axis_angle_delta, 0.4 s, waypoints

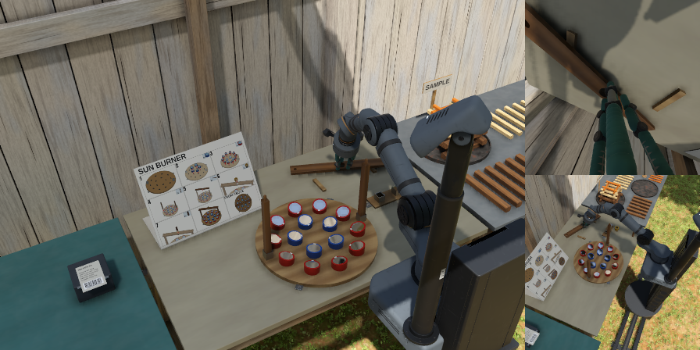R 785 -182 50, 36 -20 -91, -83 38 -41, 32. Base. Camera -665 893 1409, 71 -35 -62, -47 -88 -4

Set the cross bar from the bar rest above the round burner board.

position: 0.7 -0.5 -2.7; rotation: -0.41 -0.88 0.23 0.1
base: 0.0 0.0 0.0
